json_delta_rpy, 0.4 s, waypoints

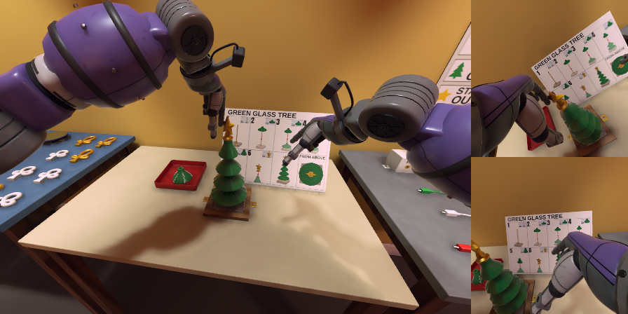R 615 -73 258, 16 59 -79, 96 -26 0, 71, tips 15 -12 123, 15 104 124, 6 43 74, -10 41 66. L 625 117 304, 0 0 -100, -100 0 0, 40, tips 15 -7 125, 15 -81 126, 7 -43 75, -10 -40 66. Base. Head 8 32. Camera 210 13 472, 84 12 -52, 14 -99 0

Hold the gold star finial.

{"right": {"position": {"x": 0.5, "y": -0.2, "z": -0.1}, "grip": 0.73, "thumb": {"thumb_x": 0.2, "thumb_y": 0.4, "thumb_z": 0.8}, "index": {"index_x": 0.0, "index_y": 2.0, "index_z": -0.3}, "middle": {"middle_x": 0.0, "middle_y": 0.0, "middle_z": 0.1}, "ring": {"ring_x": 0.0, "ring_y": 0.0, "ring_z": 0.1}}, "left": {"position": {"x": 12.2, "y": -33.2, "z": -1.0}, "rotation": {"roll": 0.1, "pitch": -0.1, "yaw": 0.0}, "grip": 0.44, "thumb": {"thumb_x": 0.0, "thumb_y": -0.1, "thumb_z": 0.0}, "index": {"index_x": -1.2, "index_y": -7.7, "index_z": 0.0}, "middle": {"middle_x": 0.0, "middle_y": 0.0, "middle_z": -0.8}, "ring": {"ring_x": 0.0, "ring_y": 0.0, "ring_z": 0.1}}, "base": {"forward": 0.2, "left": -0.2, "turn_left": 0.0}, "head": {"pan": -0.1, "tilt": 0.0}}
